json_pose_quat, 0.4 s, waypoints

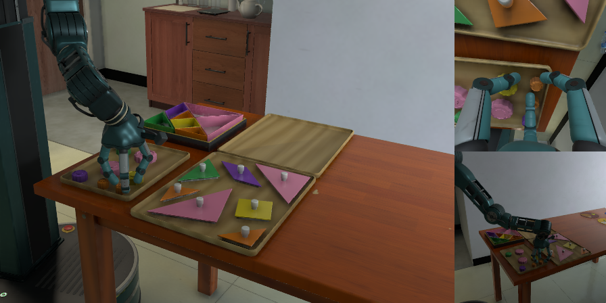R 408 -310 30, 0 1 -100, -60 -80 0, 40, tips 0 -28 152, 25 14 152, -24 14 152. Base. Camera 828 -1194 530, -19 90 -40, 97 23 4
{"arm": {"position": [0.408, -0.310, 0.030], "rotation": [0.003, -0.948, 0.317, 0.002], "gripper": 0.040, "thumb": [0.000, -0.028, 0.152], "index": [0.025, 0.014, 0.152], "middle": [-0.024, 0.014, 0.152]}, "base": [0.000, 0.000, 0.000]}

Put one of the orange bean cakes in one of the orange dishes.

{"arm": {"position": [0.408, -0.310, 0.024], "rotation": [0.002, -0.948, 0.317, 0.001], "gripper": 0.038, "thumb": [0.000, -0.026, 0.152], "index": [0.023, 0.013, 0.152], "middle": [-0.022, 0.013, 0.152]}}
